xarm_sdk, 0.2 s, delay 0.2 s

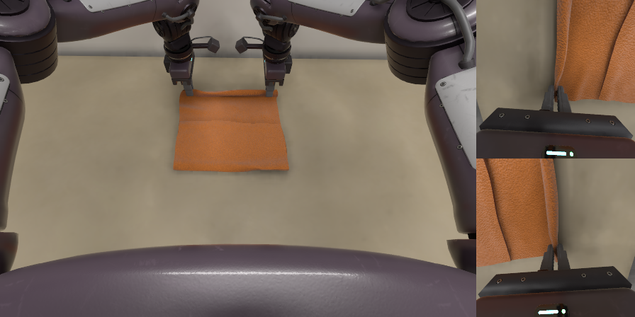R 639 -93 234, 2 0 -100, 100 -1 2, 7. L 643 146 234, 3 0 -100, -100 1 -3, 7. Base. Head 0 60. Camera 125 0 729, 49 0 -87, 0 -100 0
right.set_servo_cartesian([639.4, -93.5, 233.8, 178.8, -0.2, 89.7])
right.set_gripper_position(52)
left.set_servo_cartesian([642.8, 146.1, 233.9, -178.5, 0.0, -90.5])
left.set_gripper_position(52)
base.move(0.0, 0.0, 0.0)
head.move(0.0, 60.1)

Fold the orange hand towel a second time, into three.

right.set_servo_cartesian([612.8, -94.6, 259.5, 177.4, 0.0, 89.7])
right.set_gripper_position(34)
left.set_servo_cartesian([616.2, 146.8, 258.8, -177.5, 0.0, -90.6])
left.set_gripper_position(45)
base.move(-0.1, 0.0, 0.0)
head.move(-0.1, 60.2)
